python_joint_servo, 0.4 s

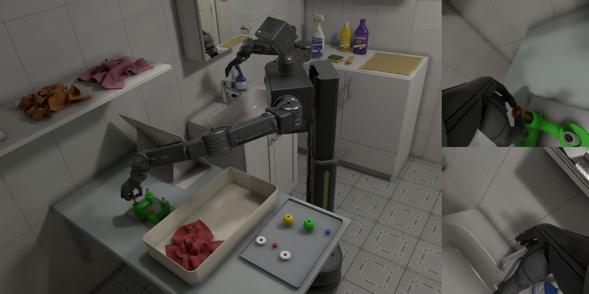R joints 92 131 -82 127 -100 64 -155, 273 -537 206, 0 0 -100, 90 -43 0, 81, tips 13 -10 103, 18 89 104, 3 90 105, -11 90 102, -24 88 86. L joints 91 31 -113 45 87 -46 37, 720 323 85, -5 -2 -100, -97 -26 6, 7, tips 15 -24 90, 15 -52 91, 6 -37 56, -9 -35 50, -18 -34 45. Torso joints 741. Base. Camera 250 1432 1038, 7 -83 -55, -99 0 -11
right.servo_j([1.603, 2.281, -1.429, 2.223, -1.745, 1.119, -2.703])
right.gripper.move(0.081)
right.move_thumb(0.013, -0.010, 0.103)
right.move_index(0.018, 0.089, 0.104)
right.move_middle(0.003, 0.090, 0.105)
right.move_ring(-0.011, 0.090, 0.102)
right.move_little(-0.024, 0.088, 0.086)
left.servo_j([1.591, 0.541, -1.972, 0.791, 1.512, -0.800, 0.650])
left.gripper.move(0.007)
left.move_thumb(0.015, -0.024, 0.090)
left.move_index(0.015, -0.052, 0.091)
left.move_middle(0.006, -0.037, 0.056)
left.move_ring(-0.009, -0.035, 0.050)
left.move_little(-0.018, -0.034, 0.045)
torso.move(0.741)
base.move(0.000, 0.000, 0.000)

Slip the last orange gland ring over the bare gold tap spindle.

left.servo_j([1.584, 0.559, -1.998, 0.840, 1.448, -0.744, 0.728])
left.gripper.move(0.004)
left.move_thumb(0.015, -0.026, 0.089)
left.move_index(0.015, -0.050, 0.090)
left.move_little(-0.018, -0.033, 0.046)
base.move(0.000, 0.000, -0.001)
